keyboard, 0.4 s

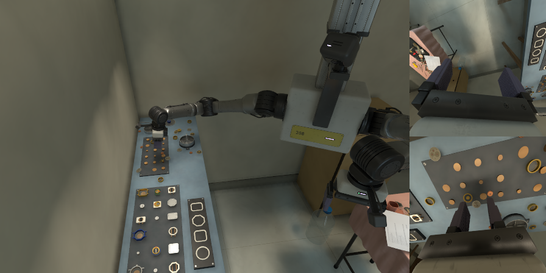R -257 808 1023, -14 99 -2, -13 0 99, 37. L 359 528 394, 0 100 0, -93 0 36, 94. Camera 914, -1 60 80, 100 1 0

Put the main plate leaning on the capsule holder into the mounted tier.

R> a66 s63 j4
